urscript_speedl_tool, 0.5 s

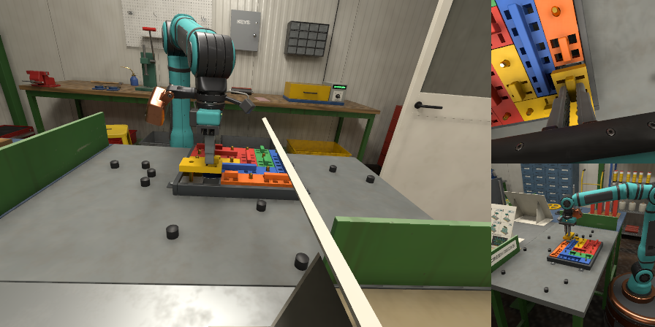R -71 214 520, 0 100 0, 4 0 -100, 11. Camera 303, 3 39 92, 100 -7 0

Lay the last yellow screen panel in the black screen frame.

speedl(in_tool([-0.001, 0.000, 0.042, 0.00, 0.00, 0.00]), a=5)
rq_move(255)
